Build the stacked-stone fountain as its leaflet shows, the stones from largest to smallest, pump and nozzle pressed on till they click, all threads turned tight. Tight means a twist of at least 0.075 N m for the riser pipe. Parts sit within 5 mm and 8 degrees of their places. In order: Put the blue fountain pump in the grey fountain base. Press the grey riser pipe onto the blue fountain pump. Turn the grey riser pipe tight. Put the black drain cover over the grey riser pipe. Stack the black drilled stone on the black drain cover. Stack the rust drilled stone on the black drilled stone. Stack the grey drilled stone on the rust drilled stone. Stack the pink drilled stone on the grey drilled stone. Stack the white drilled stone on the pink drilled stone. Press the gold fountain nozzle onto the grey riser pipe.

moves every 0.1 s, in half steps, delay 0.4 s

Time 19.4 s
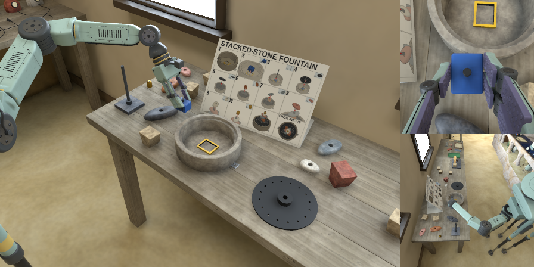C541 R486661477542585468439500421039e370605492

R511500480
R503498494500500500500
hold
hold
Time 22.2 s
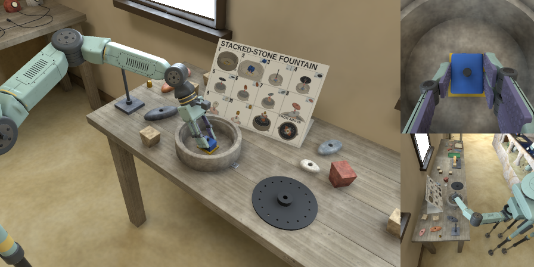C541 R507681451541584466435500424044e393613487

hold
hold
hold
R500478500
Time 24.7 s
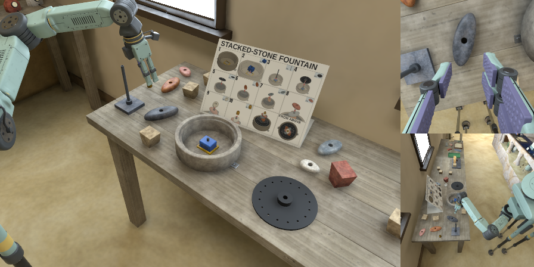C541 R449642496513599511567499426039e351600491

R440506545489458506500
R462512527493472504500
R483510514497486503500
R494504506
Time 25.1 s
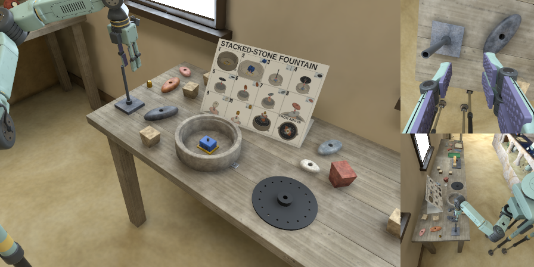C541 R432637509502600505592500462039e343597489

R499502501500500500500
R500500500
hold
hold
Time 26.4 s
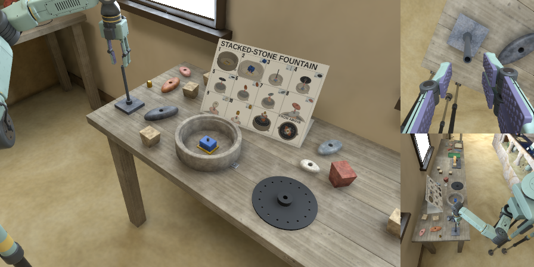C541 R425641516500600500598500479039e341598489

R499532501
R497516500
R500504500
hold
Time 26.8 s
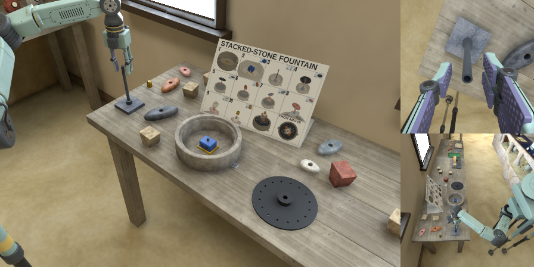C541 R425650517500600500598500478039e340603491

R500500500500500500461
hold
hold
hold
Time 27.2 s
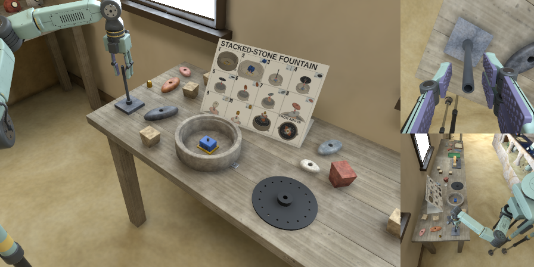C541 R425652517500600500598500478039e339604491

hold
hold
hold
hold
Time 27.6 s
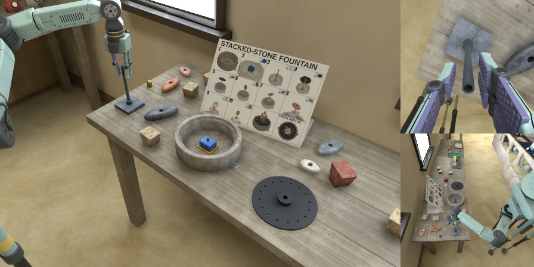C541 R425652517500600500598500478021e339604491

hold
hold
hold
hold
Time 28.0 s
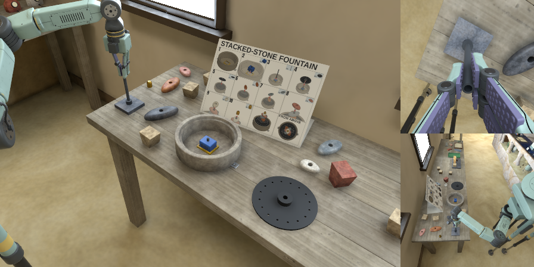C541 R425652517500600500598500478009e339604491

R500476500
R503452497500498500500
R511430489500494500500
R525422480500488500500
R549446461500478500500
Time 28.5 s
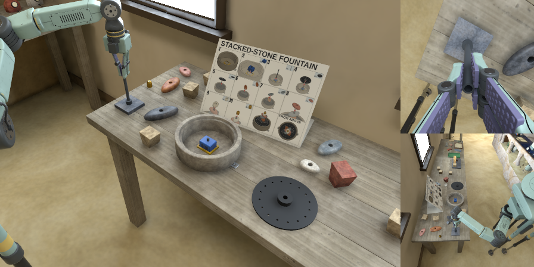C541 R425652517500600500598500478009e339603491

R569476444500468500500
R578492437501462501500e565494502
R577494438500462500500e568510508
R577496438499462499500e569502501
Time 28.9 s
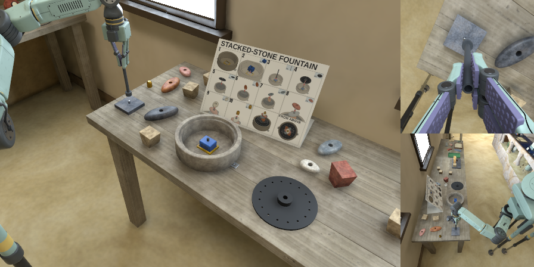C541 R429637514500600500599500485009e346595488

R578496437499462499500
R578494437501464499500e572496489
R577494438501464499500e575508492
R574496438500464500500e576502485
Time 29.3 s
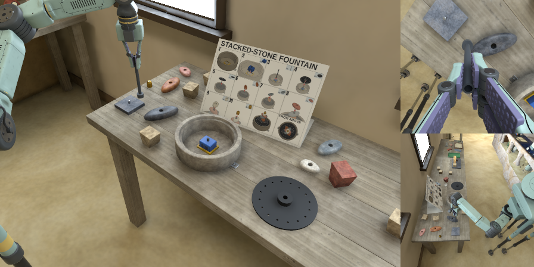C541 R445635500500600500599500513009e360594488

R578496437500462500500
R577496438501464499500
R576496437500464497500
R576496437500462497500
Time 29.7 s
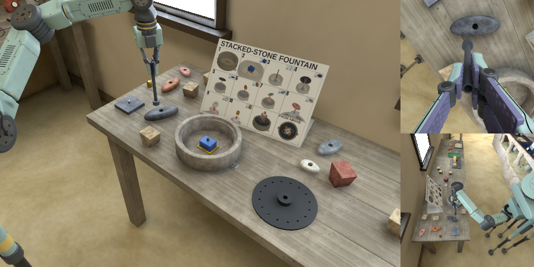C541 R463634486500600500592500540009e377594485

R577496438501462499500
R577500438500464500500
R577506438499464499500
R576518440500464497500
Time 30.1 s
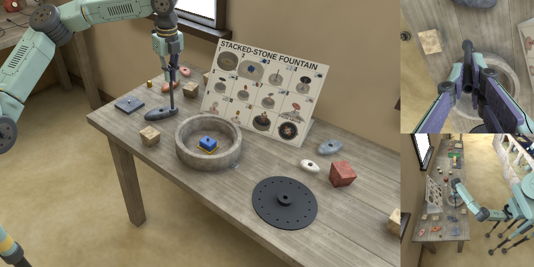C541 R479633473500600500577500564009e394591477

R569530444501466499500
R555532456501474499500
R536526471501482499500
R518514487
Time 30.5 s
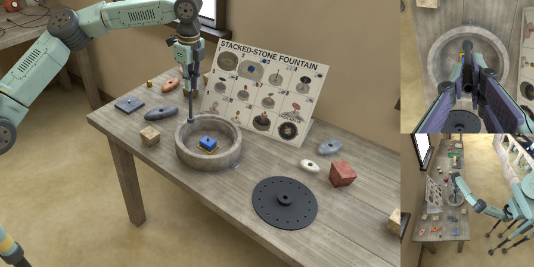C541 R496633459499600500557501583009e411593466

hold
hold
hold
R500500500
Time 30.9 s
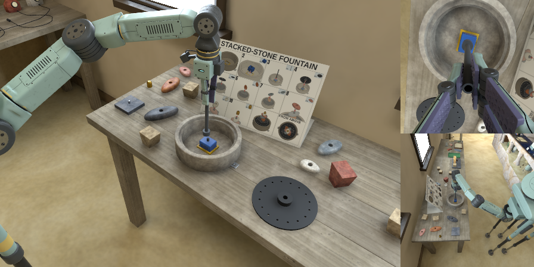C541 R507640451499600500541500591009e419596460

hold
R500502500
R500508500
R500514500
R499516501
R499516501
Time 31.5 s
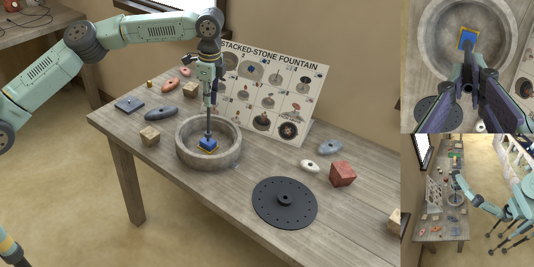C541 R507640451500600500541500591009e419596460

R500516500
R501514499
hold
hold
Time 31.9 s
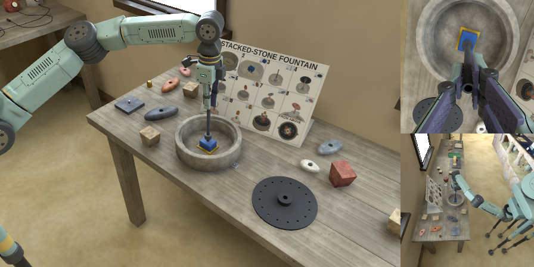C541 R507643451500600500541500591009e418597461

R500504500500528500500
R500504500500558500500
R500504500499582501500
R500504500499600501500
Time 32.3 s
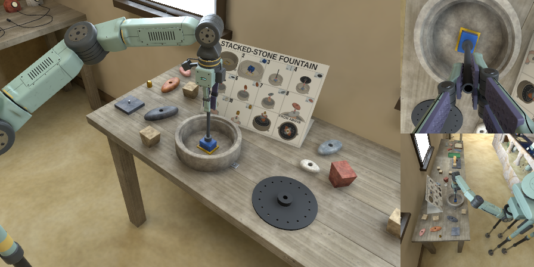C541 R507644451500600501541499591009e418597462

R500504500500608500500
R500504500500606500500
R501504501500608500500
R501504501499610501500
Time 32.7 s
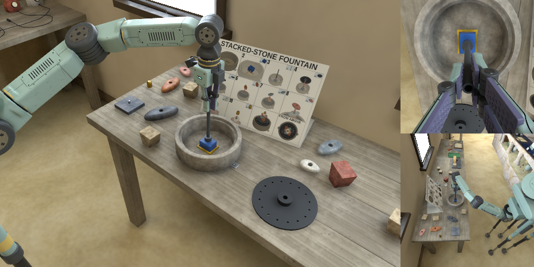C541 R507644451500600500578500562009e419599462

R500504500500608500500
R500504500500608500500
R501504501500610500500
R501504501500608500500
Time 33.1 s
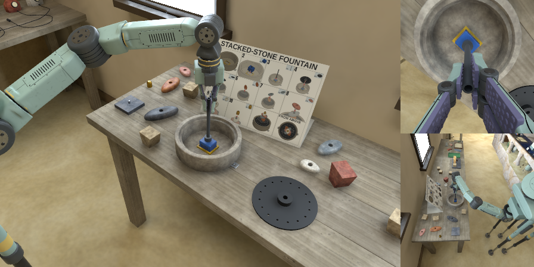C541 R507644451500600500599500487009e419602463

R501504501500608500500
R501504501500608500500
R500504500500610500500
R500504500500608500500
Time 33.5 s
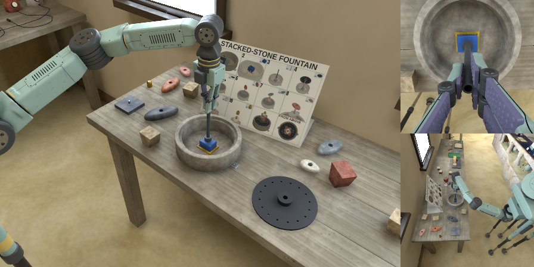C541 R507644451500600500559500419009e420604464

R501504501501610501500
R503504500501608501500
R501504499500610500500
R500504500500608500500
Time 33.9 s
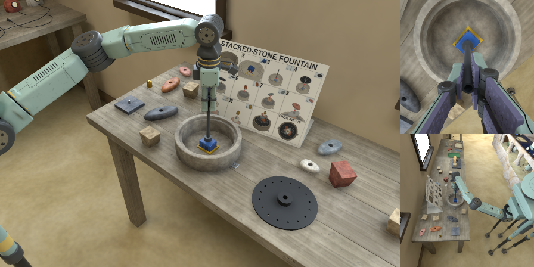C541 R507644451500600500482500402009e420606464

R500504500500608500500
R500504500500608500500
R500504500500610500500
R501504499500608500500
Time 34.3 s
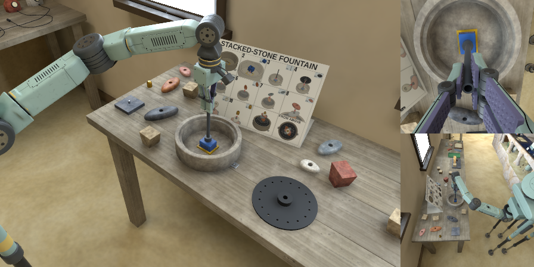C541 R507644451500600500416500445009e421607464

R501504499501608501500
R500504500500608500500
R500504500500610500500
R500504500500608500500
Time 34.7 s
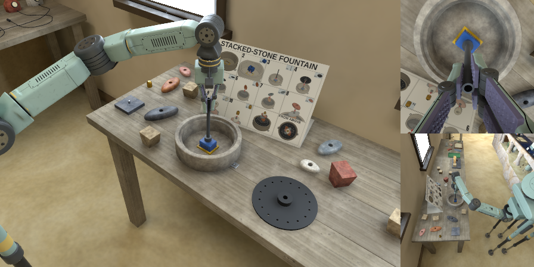C541 R507645451500600500403500522009e421609464

R500504500500592500500
R500504500500572500500
R500504500500540500500
R500504500500516500500
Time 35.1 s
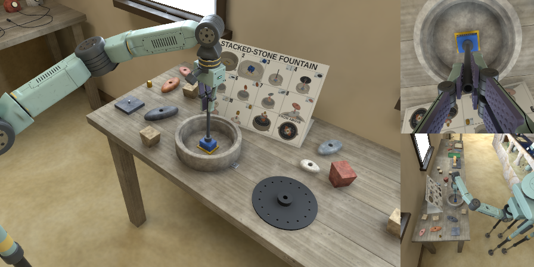C541 R507645451500600500448500586009e422610464

hold
hold
R500504500500500500515
hold
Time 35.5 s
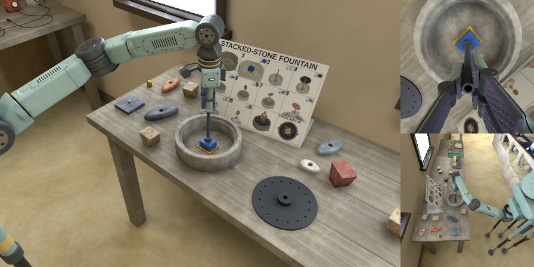C541 R507645451500600500489500599009e422610465

hold
hold
hold
hold
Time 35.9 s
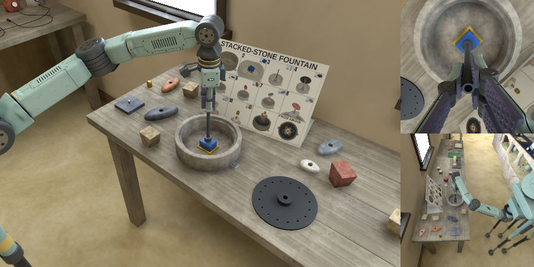C541 R507645451500600500490500599012e422610465

R500500500500486500500
R500500500500460500500
R500500500500432500500
R501500501500410500500
